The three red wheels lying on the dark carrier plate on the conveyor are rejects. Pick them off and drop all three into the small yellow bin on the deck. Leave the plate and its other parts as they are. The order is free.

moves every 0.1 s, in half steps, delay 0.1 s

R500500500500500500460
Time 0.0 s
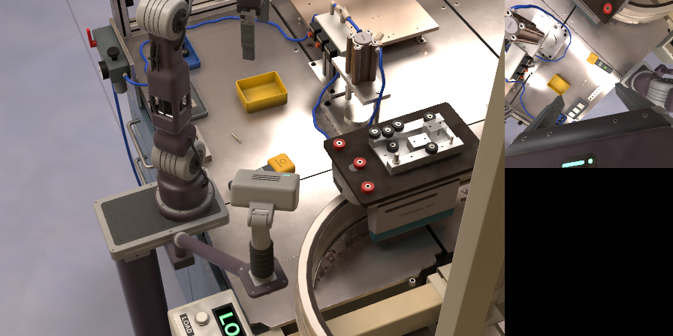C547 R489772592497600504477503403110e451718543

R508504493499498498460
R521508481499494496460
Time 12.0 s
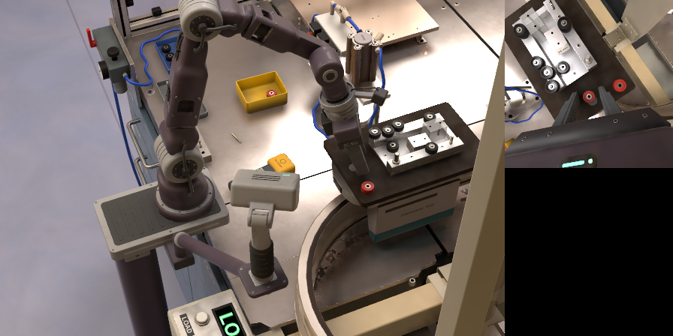C547 R542813542529596500503499400043e467720545

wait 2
R500500500500500500460
R500500500500500500460
R500500500500500500460
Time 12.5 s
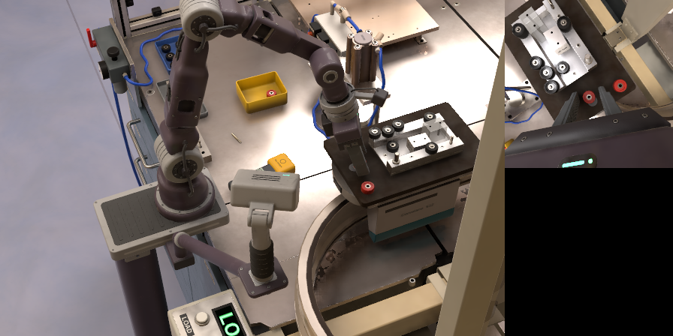C547 R542814542529596500503499400043e467720545

hold
R500500500500500500467
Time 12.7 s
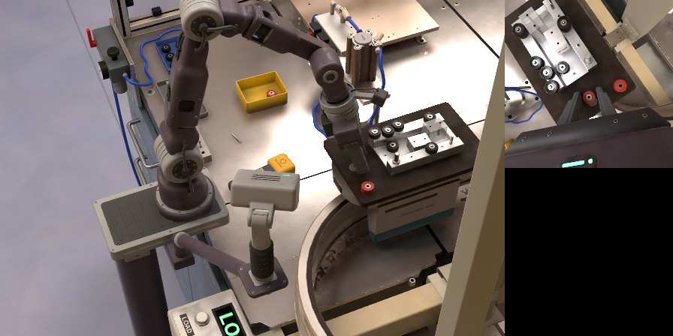C547 R542814542529596500503499400024e467720545

hold
R498490501
R494474502
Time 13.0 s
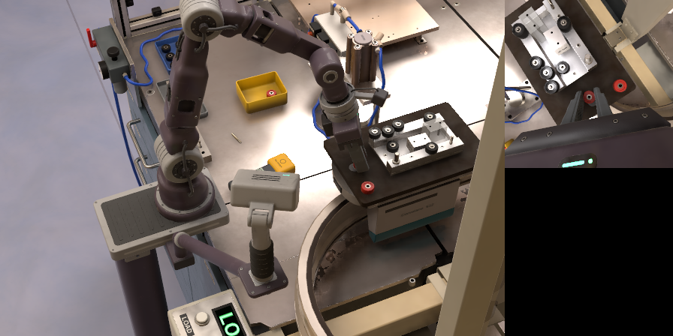C547 R542814542529596500503499400024e467720545

R485458513
R472448536500496500500
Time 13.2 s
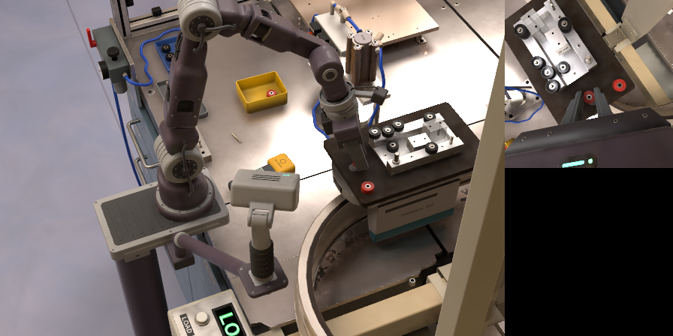C547 R541812543529596500503499400024e466720545

R458452564500494500500
R447468591502490499500
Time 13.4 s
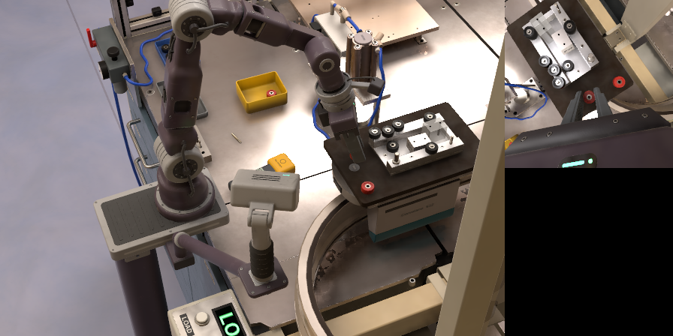C547 R539807545529596500503499400024e462719544

R442490605502490499500
R440506612502488499500
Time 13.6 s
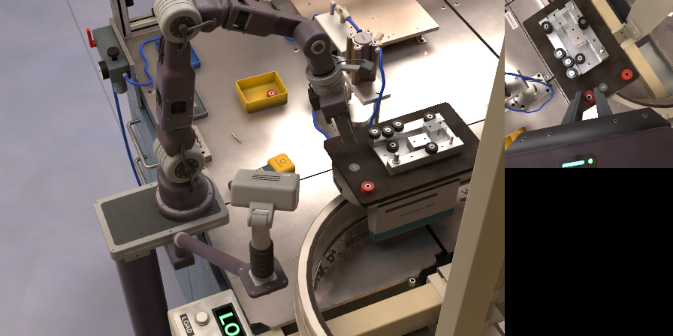C547 R535803553530595501506499400024e456718543

R440516612503488501500
R441524610503488501500
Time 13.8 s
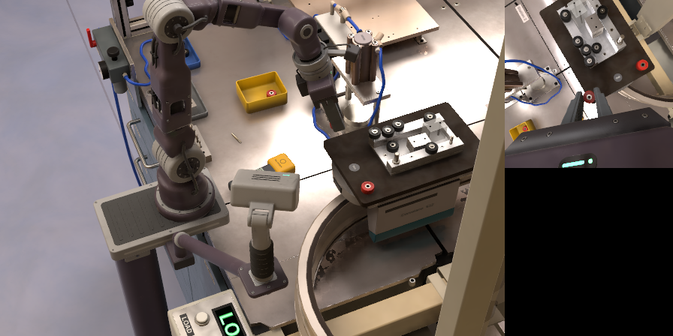C547 R529803563530595502509499400024e453718542

R441530610503488501500
R443536609502488499500
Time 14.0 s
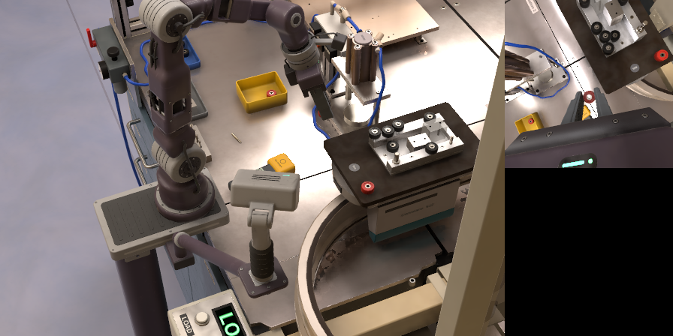C547 R523805574530595503513499401024e453718543

R441540610504488499500
R443544609504490501500
